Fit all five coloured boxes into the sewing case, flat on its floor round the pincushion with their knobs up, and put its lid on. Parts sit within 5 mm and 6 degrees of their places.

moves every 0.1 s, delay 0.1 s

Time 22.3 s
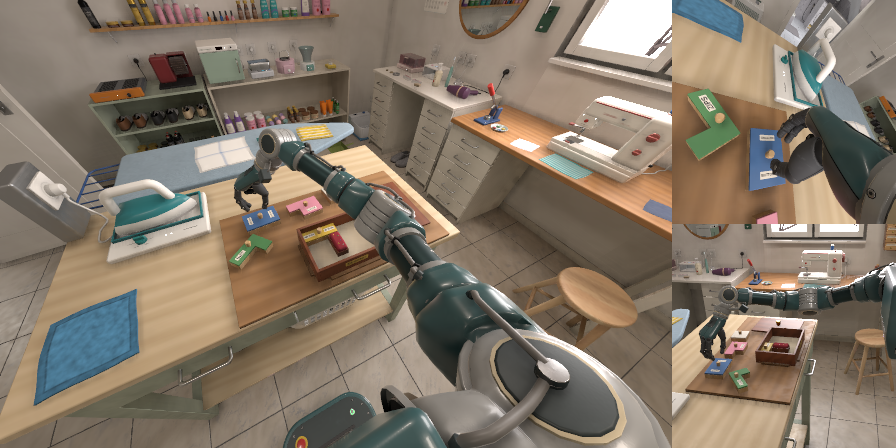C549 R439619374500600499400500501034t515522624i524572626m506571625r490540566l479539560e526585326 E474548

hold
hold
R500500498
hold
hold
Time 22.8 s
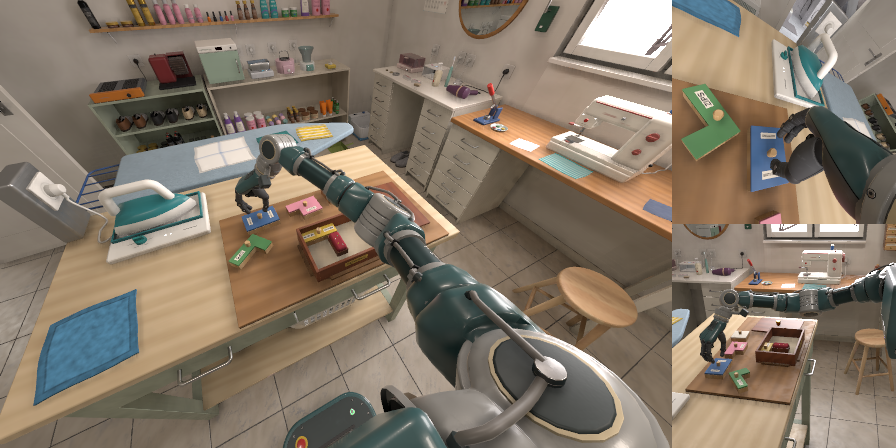C549 R439620374500600500400500501034t515522624i524572626m506571625r490540566l479539560e526585326 E474548

hold
R500508498t500504501i500494500m500495500e500500500
R501516499i500493500
R502517499t500505500i500493500m500495500
R500511498t500506500i500493500m500495500
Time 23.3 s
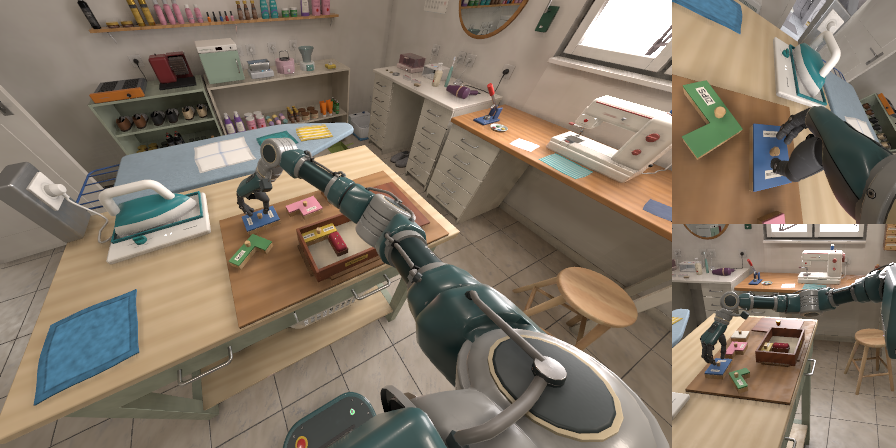C549 R440625374500600500400500501026t515525625i524566626m506567626r490540566l479539560e527586325 E474548

R499505498t500506500i500493500m500495500
Rt500505500i500493500m500494500
Rt500506500i499493500m500494500
Rt500506499i499492499m500494499
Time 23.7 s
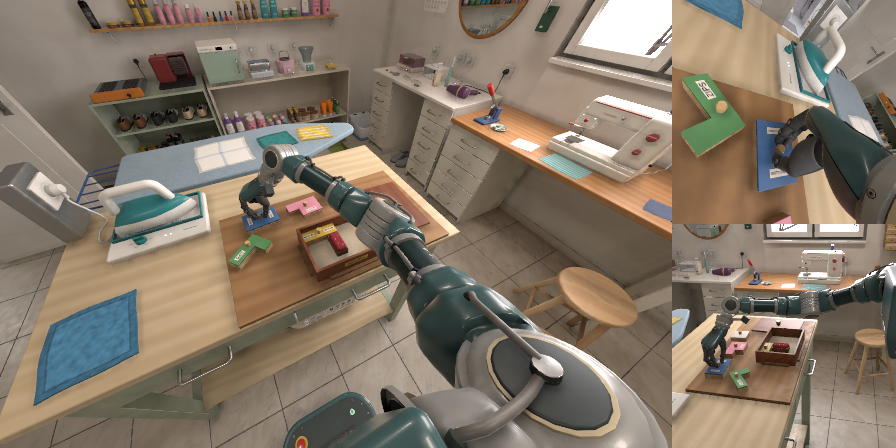C549 R439627374500600500400500501012t515532625i524558626m506560626r490540566l479539560e526587325 E474548

Rt500501500i500495499m500494500
Ri500497499m500495500
Rt500507498i499495498m500499499
Rt501512497i498493498m500499498r500500498l500500498
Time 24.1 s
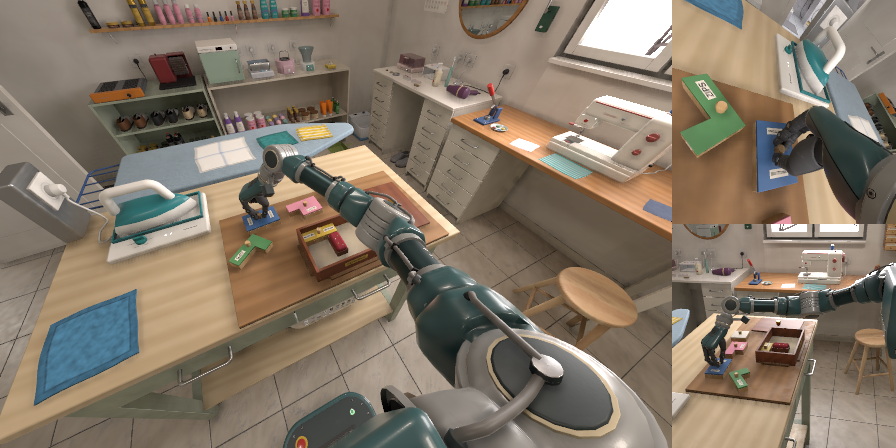C549 R440627374500600500400500501008t515533625i525555626m506556626r490540566l479539560e527587325 E474548

Rt501514496m500498498r500500497l501500497
Rt501511497r500500497
R500498498t501510497r500500497l501501497
R500489498r500500497
R500476499r500500497l500500498
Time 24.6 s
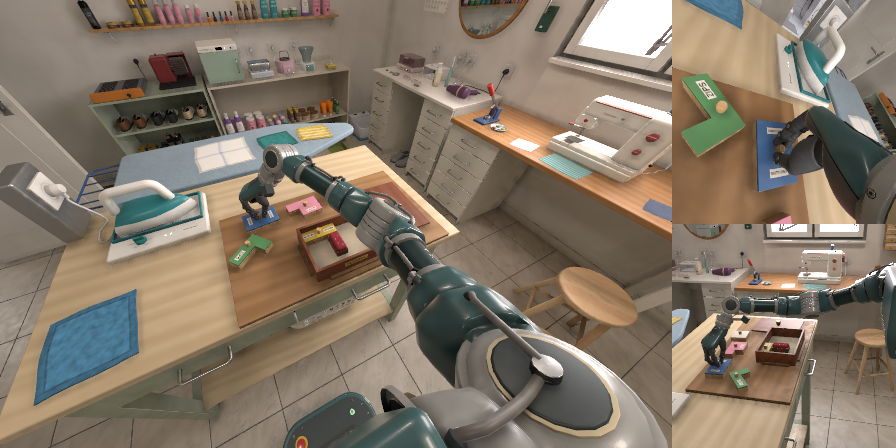C549 R440626374500600500400500501007t515534625i525555627m507556625r490540562l479540556e527587325 E474548

R499462499500500500500i498492497r500500497l500500498
R502456496500498500500
R517463486500484500500t502511497r500501498l500501498
R535476476500469500500t502512496i498492497m499496498r500501498l500501498
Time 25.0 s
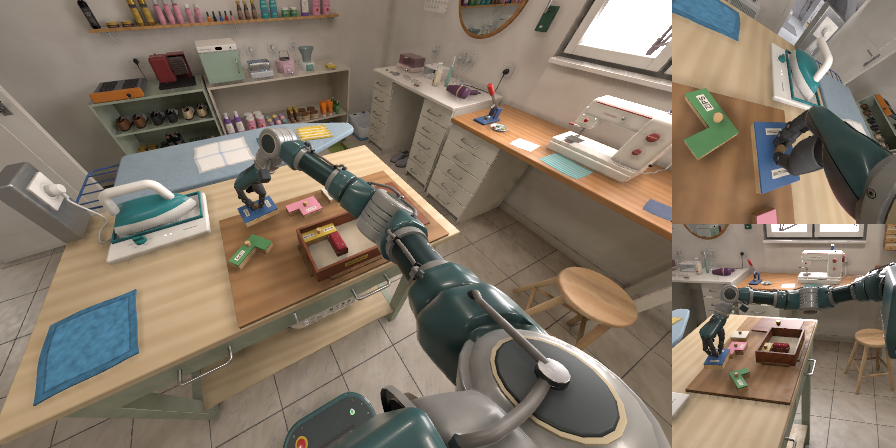C549 R441612373500600500400500498006t514534625i525555626m507556625r490540559l479540553e529581328 E474548

R547489469499461500500t503513496m499495498
R551496465499459500500r499501499l500501499
R552500464499459500500i497491497r499501499l500501499e528502499
R552500464499459499500
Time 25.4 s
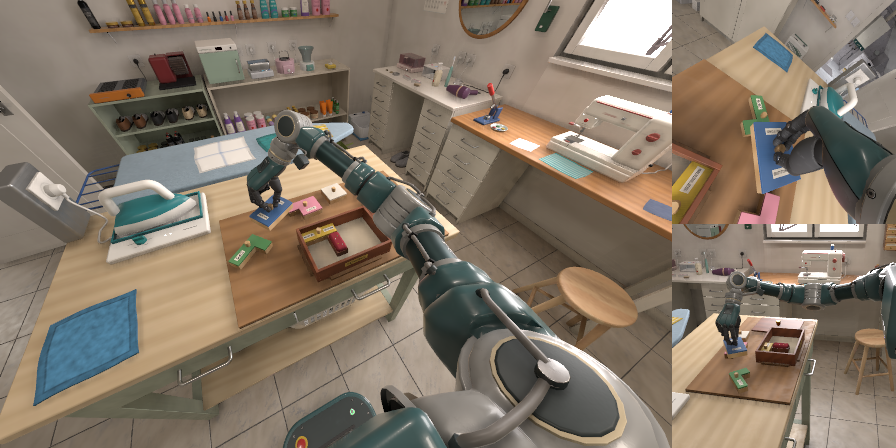C549 R460607361499600501415500447006t515534624i525555626m506556625r490542557l478541551e541582327 E474548

R552500464499459499500e529494500
R551500465499459499500m500496498r500501499e534484501
R550500467499461500500e536476501
R545502469499464500500e532475500
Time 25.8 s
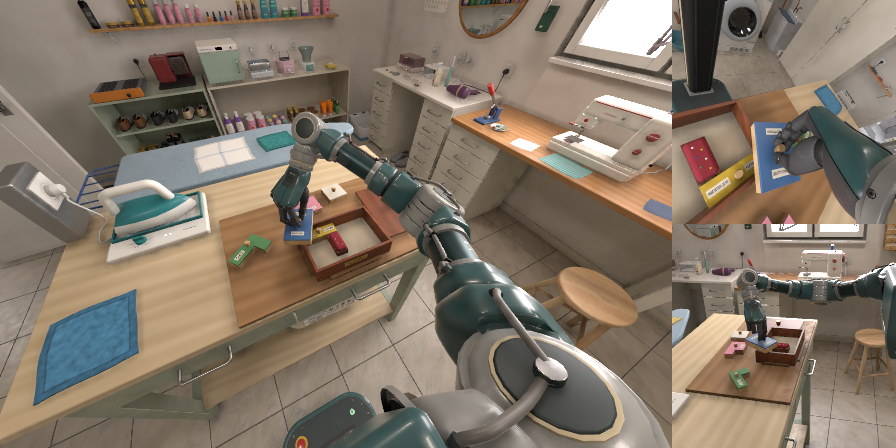C549 R479607349500600501452501412006t515534624i524555627m506556625r490542556l478542551e551579327 E474548

R531508477499473499500e520482500
R516512487498482499500e509489500
R506509495498491499500
hold
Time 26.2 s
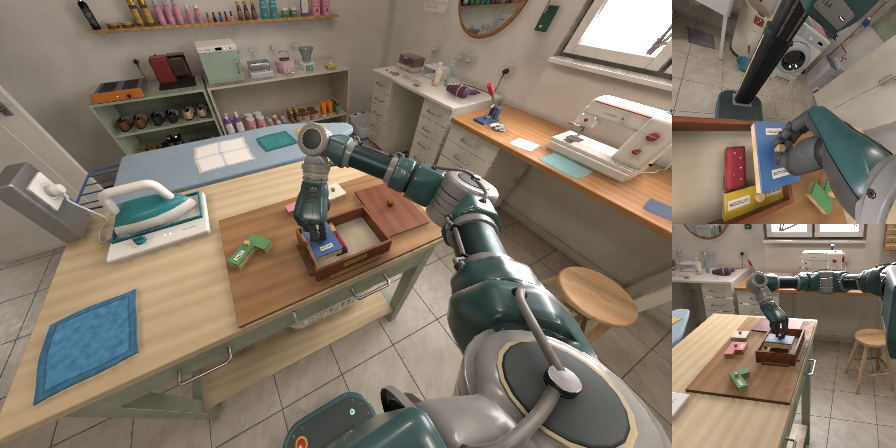C549 R492610340500600500490500400006t515534624i524555627m506555625r490543556l478542551e560572328 E474548

hold
hold
hold
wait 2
R499500498500501499500
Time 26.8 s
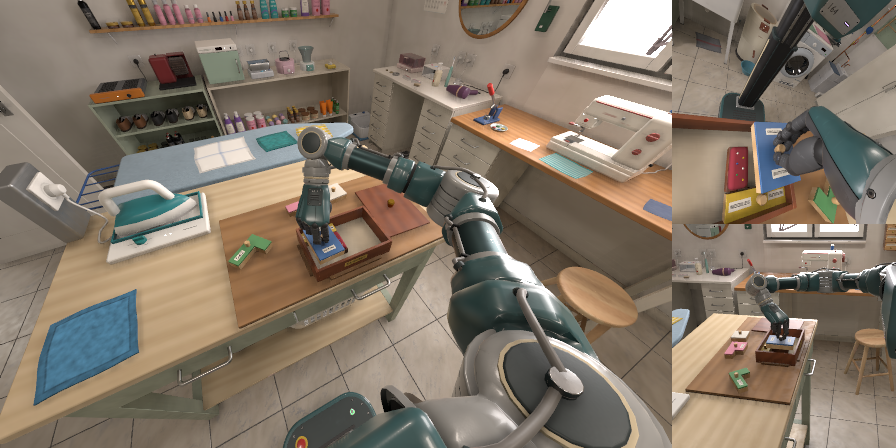C549 R493611340500600499493500400006t515534624i524555627m506555625r490543556l478542551e560571327 E474548

R499500498500502498500e500495501
R498501498499503498500e499492502
R499500499499503498500
R499501499499503498500
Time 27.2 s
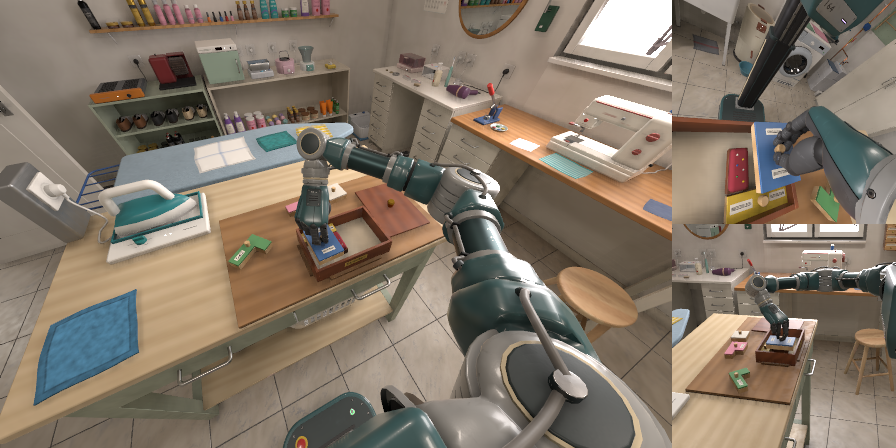C549 R492612339503600498489499401006t515534624i524555627m506555625r490543556l478542551e560569328 E474548

R499501499499503498500
R499503498i497490496
R499504498
R499504498
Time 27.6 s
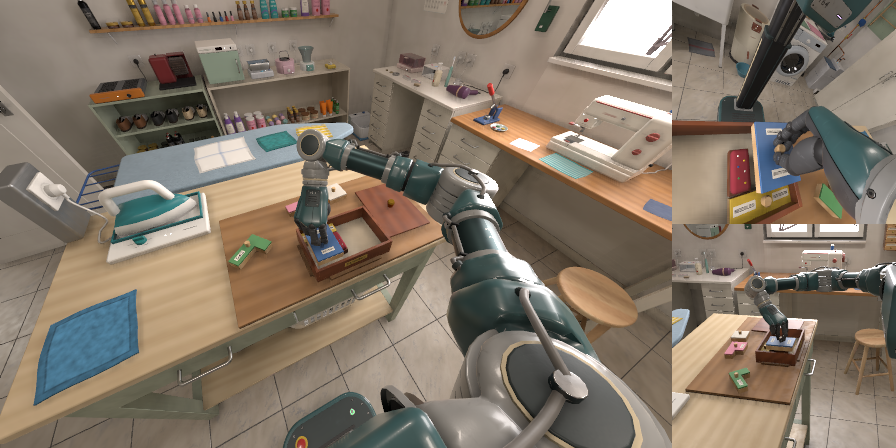C549 R492613339505600497486498401006t515534624i524555626m506555625r490543556l478542551e560570328 E474548

R499504498
R499504497
R499504496
R499504495
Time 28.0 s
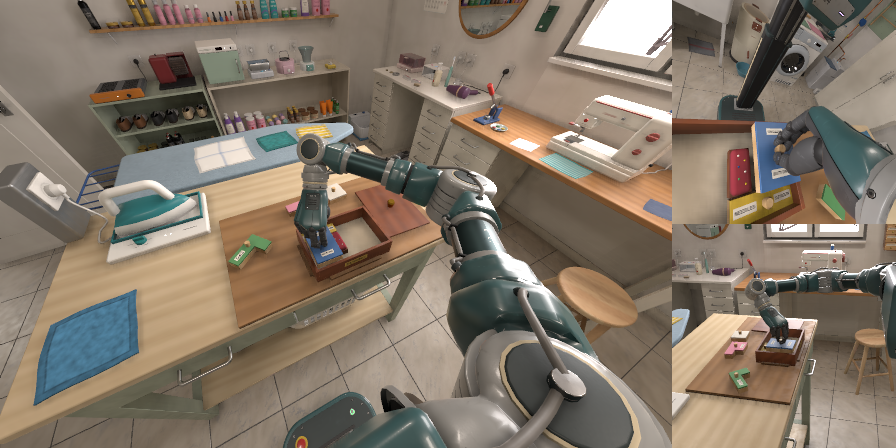C549 R492615339505600497487498401006t515534624i524555626m506555625r490543556l478542551e560571328 E474548

R499504496
R499504496
R499505497
R499505497
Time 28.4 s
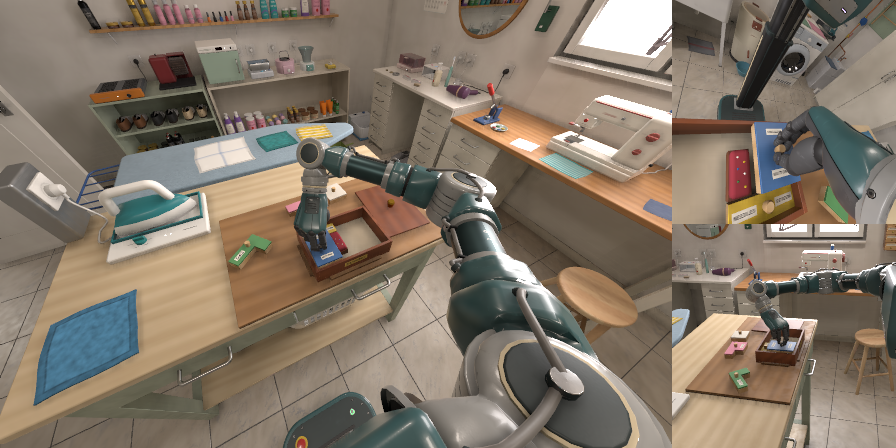C549 R492617338505600497487498401006t514534625i524555626m506555625r490543556l478542551e560572327 E474548

R499505497
R499505497
R499505498
R499505498e500499500
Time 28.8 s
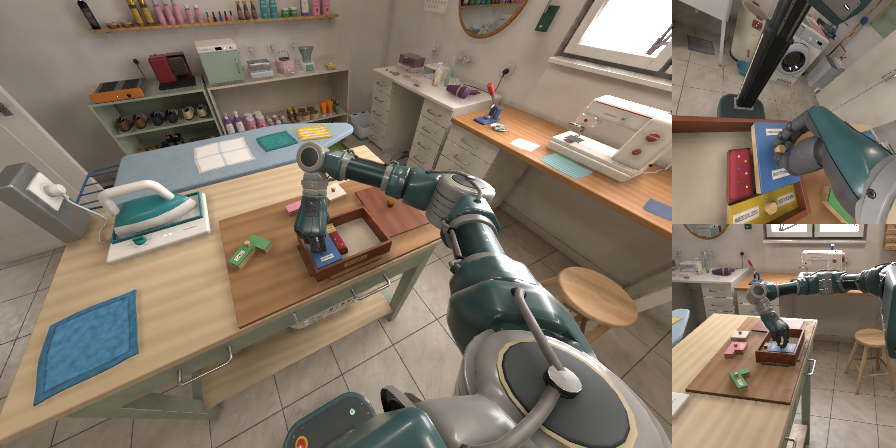C549 R492620338505600497486498401006t514534625i523555626m506555625r490543556l478542551e560573327 E474548

R499505497
R499505498
R500506498
R499506498m500498499
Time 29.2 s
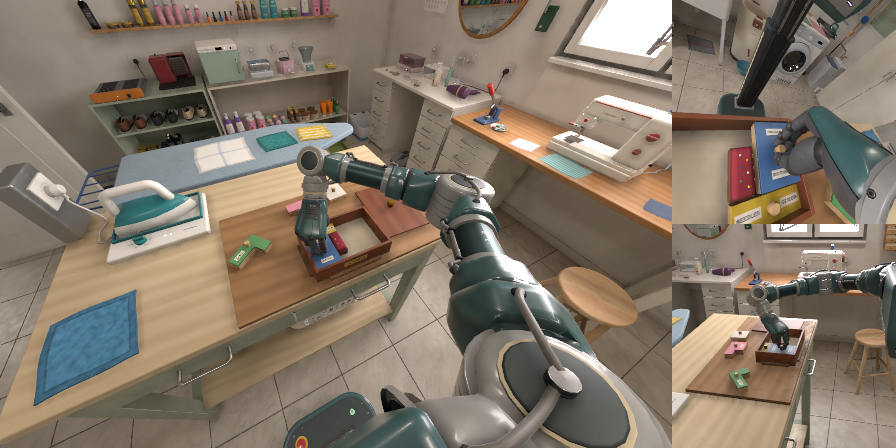C549 R492622338505600497487498401006t514534625i523554626m506555625r490543556l478542551e560573327 E474548

R499505498
R499505497
R499505497
R499506498
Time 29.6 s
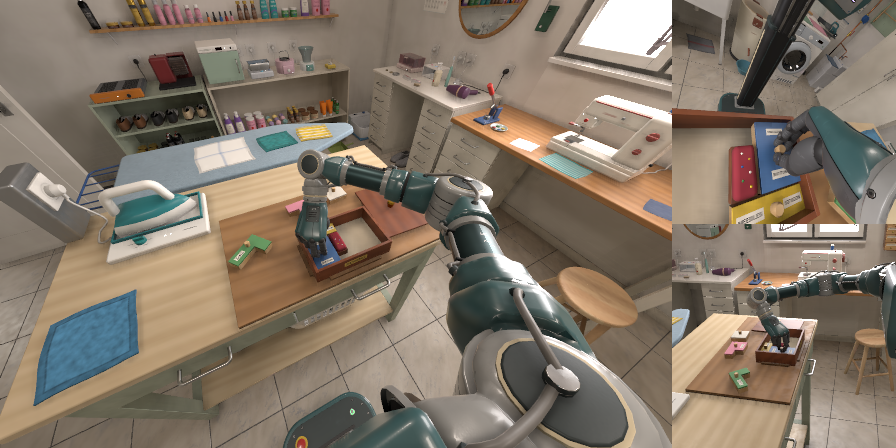C549 R491624338505600497486498401006t514534625i523554626m506555625r490543556l478542551e559574327 E474548

R499505498
R499503497
R500499498
hold
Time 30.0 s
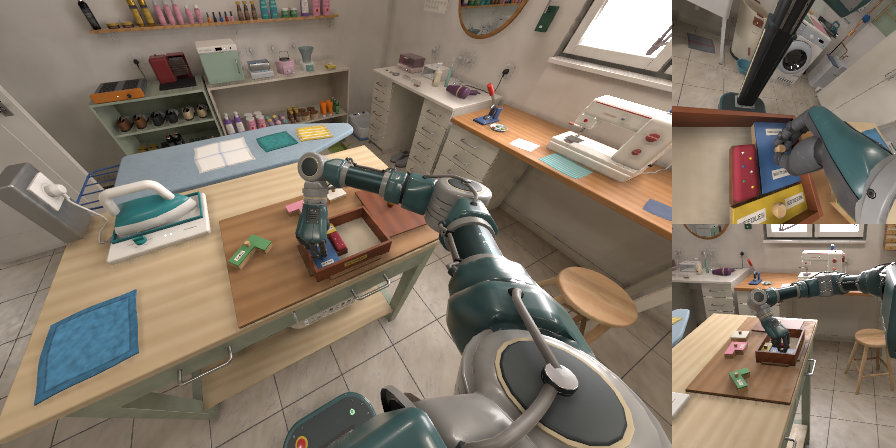C549 R491625338505600498486498401006t514534625i524555626m506555625r490543556l478542551e559575327 E474548

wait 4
R499500498t503508498i499494498m500498499
Rt501502500i500498500m500499500
Rt500499500i500501500m500501500
R499499498t500499500i499501500m500502500
R499496498t500498500i500503500m500503500
R499491499t500498500i499503500m500503500
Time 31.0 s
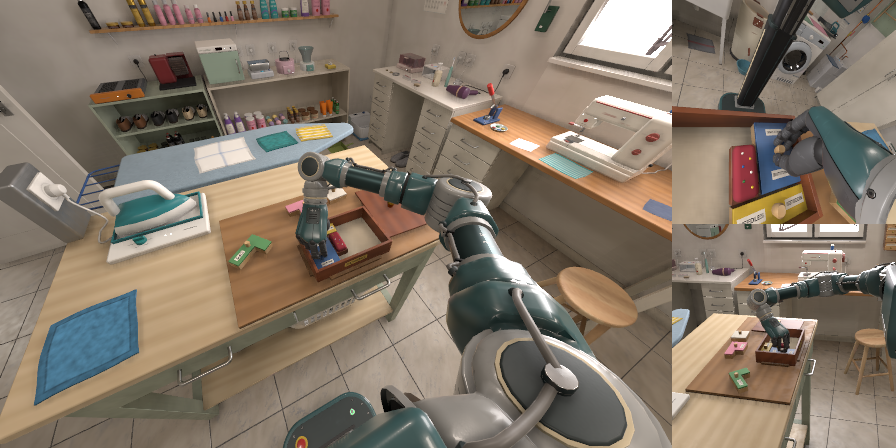C549 R492625338505600497487498401010t514531625i524557627m506557625r490543556l478542551e559574327 E474548

R500479499t500494499i500511500m500507500r500499502l500499501
R497470499500501500500t501490499i500513500m500512500r500497503l501497503
R482469502501507500500t501492499i500512499m500511500r500498506l501498505
R465474504501514501500t500496500i500505499r500499504
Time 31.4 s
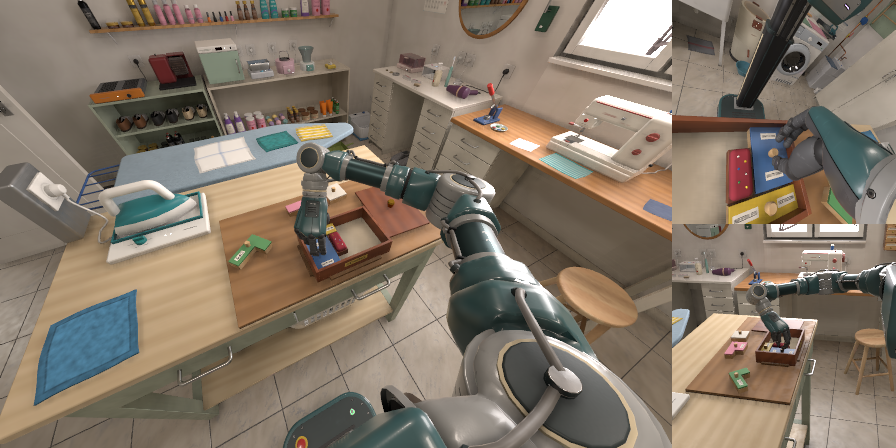C549 R490616338504600497485498401029t515524624i523568627m506567625r490540558l478539553e558571328 E474548

R451485506501518501500r500500503l500500502
R445495507501518501500m501501500r500500502l500500502e465497507
R442501507501518501500t500501500r500500502
R442501507502518501500r500500502
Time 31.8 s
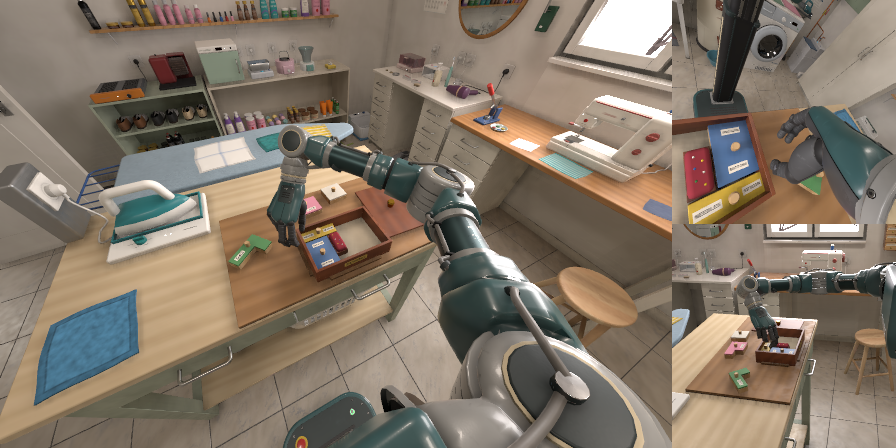C549 R470611341503600497462499408035t515522624i523571626m506571625r490540563l478539557e544570331 E474548

R442501507502518501500r500500502l500500502
R443503507502518502500r500500502
R447510507502518502500r500500502e465501497
R455517506502517501500l501500501
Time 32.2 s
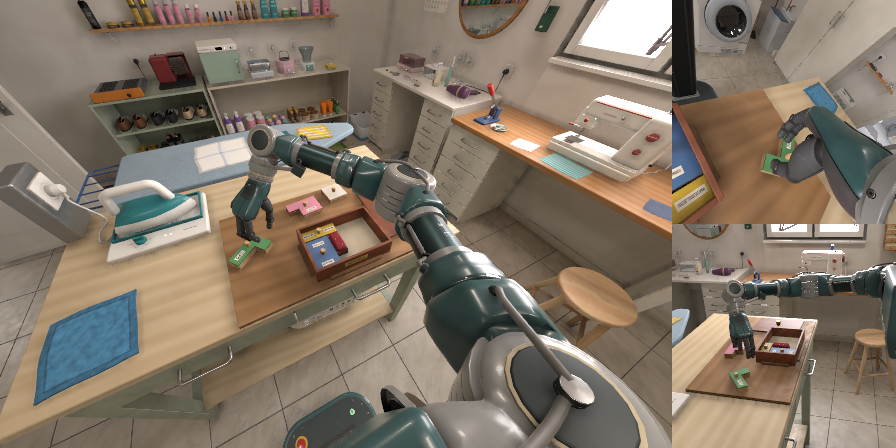C549 R449611344501600498442499419034t515522624i523571626m507572625r490540565l478539559e532570331 E474548

R472521503502512501500
R489521500502506501500
R499514499
hold
